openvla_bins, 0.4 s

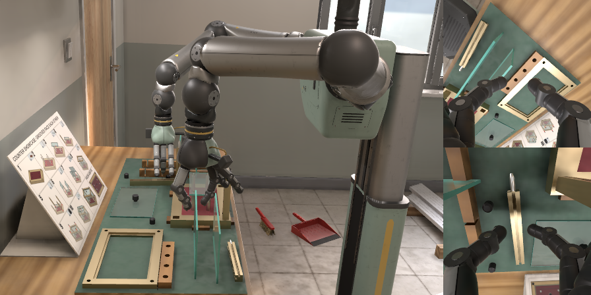R -198 64 1598, -4 96 26, 16 26 -95, 26, tips 0 -23 145, 23 103 129, 0 21 146, -23 97 134. L -55 115 1027, -5 94 32, -79 16 -60, 26, tips 0 23 145, 23 -102 129, 0 -21 146, -23 -99 132. Base. Camera 656, 5 -95 -32

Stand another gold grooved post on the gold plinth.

128 131 129 128 128 128 53 128 128 128 128 128 128 128 128 128 128 128 129 128 128 128 128 128 128 52 128 128 128 128 128 128 128 128 128 128 128 128 128 128 128
